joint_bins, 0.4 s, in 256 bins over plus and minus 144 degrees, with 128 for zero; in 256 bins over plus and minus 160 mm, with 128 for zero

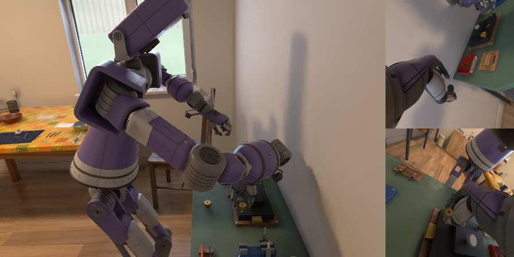R joints 74 34 -73 76 93 -104 -127, 403 -180 70, 0 0 -100, -98 21 0, 18, tips 15 30 124, 24 63 125, 6 63 125, -10 43 56. L joints 16 83 -32 131 22 -26 30, 390 248 137, 34 6 -94, -71 67 -22, 10, tips 18 -29 107, 18 -64 108, 6 -44 74, -10 -41 66. Torso joints 493. Base. Camera 266 -961 686, -2 92 -38, 100 -1 -6

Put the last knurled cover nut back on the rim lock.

127 127 128 127 127 129 127 9 128 128 128 128 128 128 128 128 128 128 128 128 128 128 128 128 128 128 128 26 128 128 128 128 128 128 128 128 128 128 128 128 128 128 128 128
